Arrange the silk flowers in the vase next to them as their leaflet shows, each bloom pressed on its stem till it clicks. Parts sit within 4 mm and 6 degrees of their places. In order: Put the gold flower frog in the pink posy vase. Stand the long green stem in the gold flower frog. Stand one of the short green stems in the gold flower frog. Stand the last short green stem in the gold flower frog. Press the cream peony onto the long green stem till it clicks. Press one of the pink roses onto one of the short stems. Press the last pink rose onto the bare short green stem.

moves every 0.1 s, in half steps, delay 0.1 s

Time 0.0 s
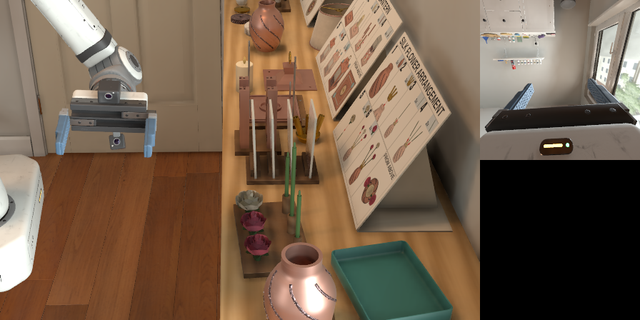C530 R455625470508507401599509508110e393548525

hold
B504500500
B514500500
B526500500
B534500500
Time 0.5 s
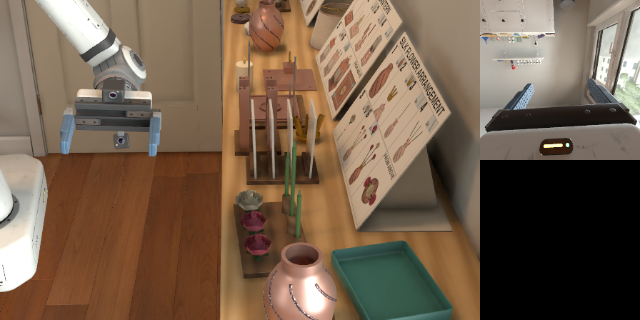C530 R461625471508507401599508508110e398548525

B534500500
B526500501
B514500501
hold
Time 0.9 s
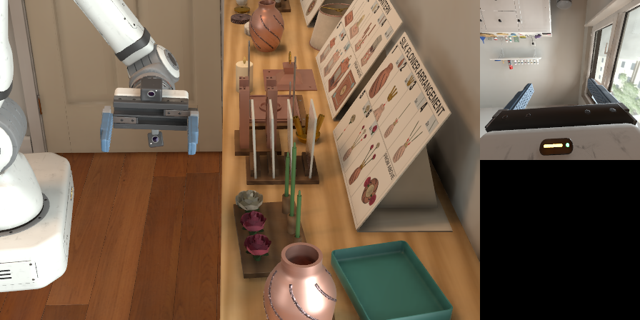C530 R472626473507507401599509508110e409548527

hold
hold
hold
hold
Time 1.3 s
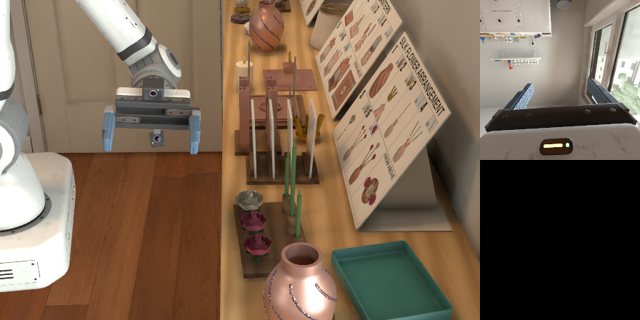C530 R472625473508507401599509508110e409548527

hold
R506504518502498502460 B500500500
R514510542506494504460
R526516568508490508460
R534520586512488512460
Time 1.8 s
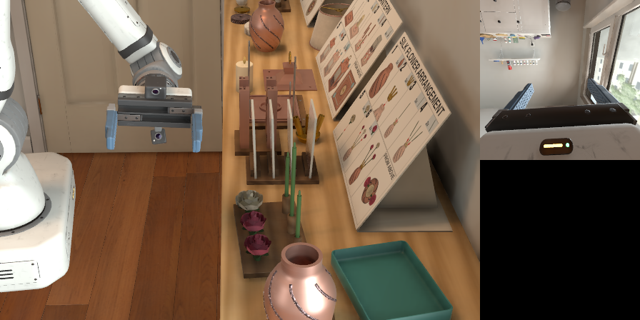C530 R473627478510510401599510511103e410548529

R540522598514486514460
R542520604516484514460
R542520606516482514460
R542520606518482516460
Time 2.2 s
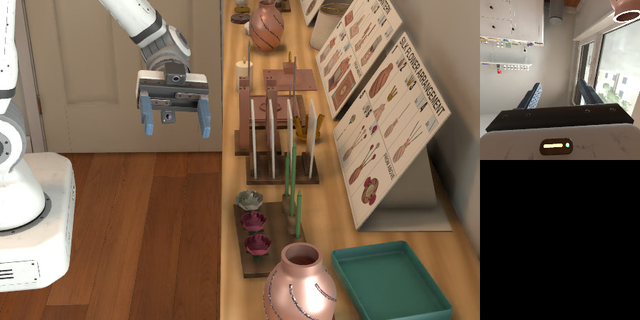C530 R481631499519521404596518523067e413549534

R542520606518480516468
R544518608520480518500
R544518608520480518500
R544518608520480518500
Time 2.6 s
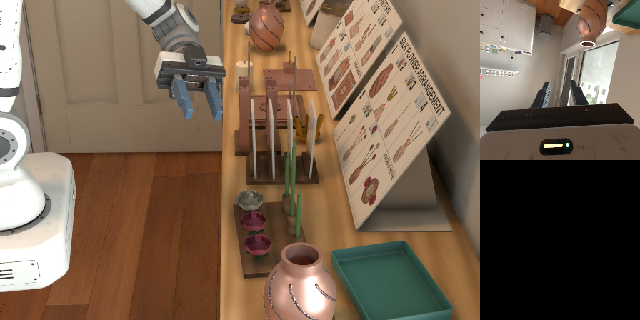C530 R490635521528536411589525538031e416550539

R544518608520478518500
R544518608520478518500
R544518608522478518500
R544518610522478518500
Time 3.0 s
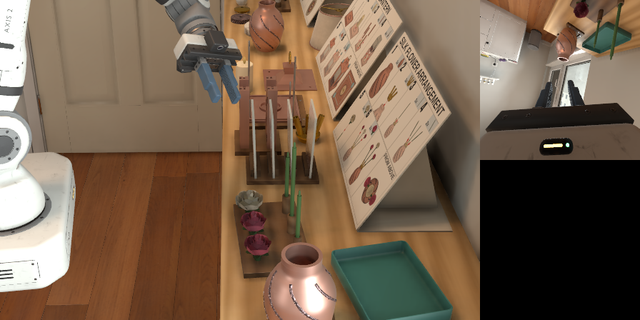C530 R499639543535551421579530554031e420552545

R544516610522476518500
R542518610522476520500
R542522610522478520500
R544524610522478520500
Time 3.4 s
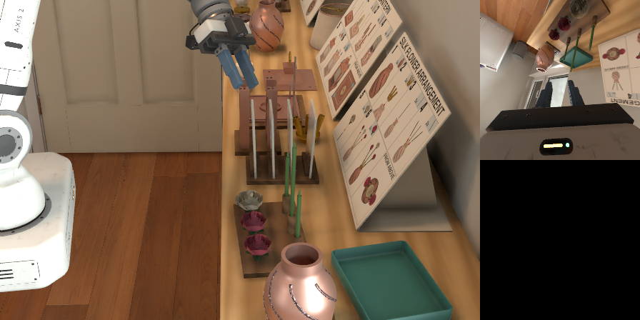C530 R507643566538567436565530570031e425555552

R544528608522476518500
R544532606522476518500
R544536604520478518500
R544538606520478518500
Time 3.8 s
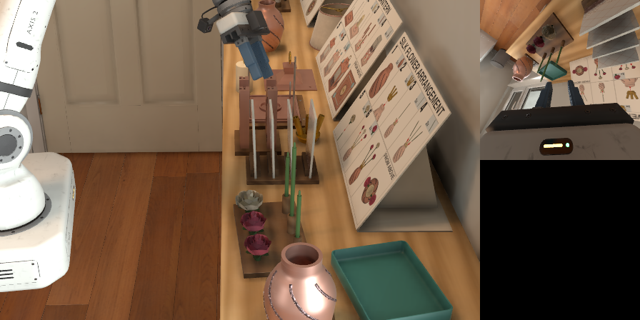C530 R516649588537580453549527583031e433561561

R544544604522478518500
R542546600522478518500
R544552596520480518500
R544558594520480516500
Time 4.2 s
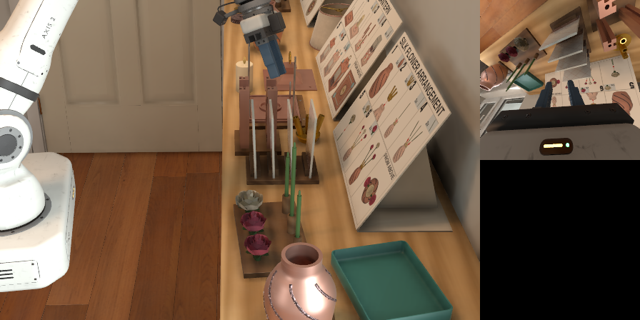C530 R524658609531590470532520593031e443571570

R544564590520480516500
R542568586518482516500
R542572580518482516500
R542578576516482514500
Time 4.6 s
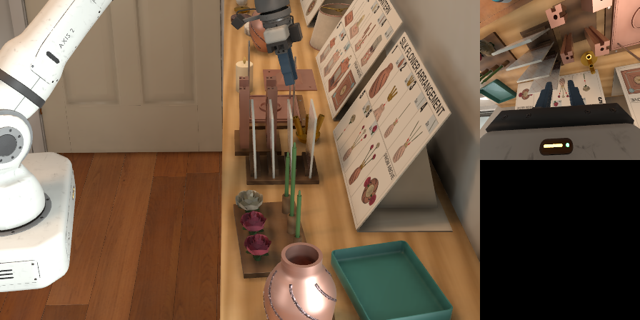C530 R533671628523596485518511598031e454586579

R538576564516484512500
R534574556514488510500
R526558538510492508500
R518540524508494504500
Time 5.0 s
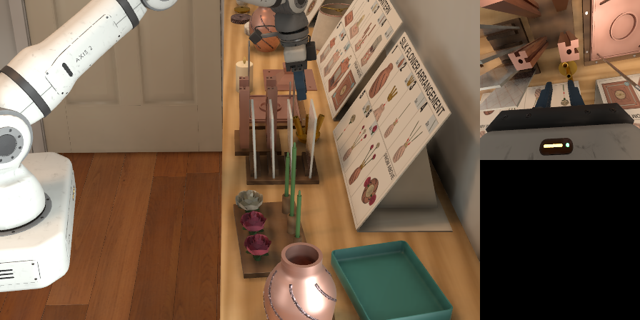C530 R540687641515599497507502600031e463604585

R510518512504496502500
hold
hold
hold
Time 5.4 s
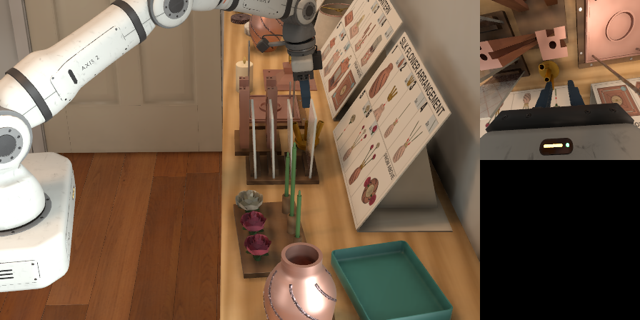C530 R541690643514599499505500600031e465607586

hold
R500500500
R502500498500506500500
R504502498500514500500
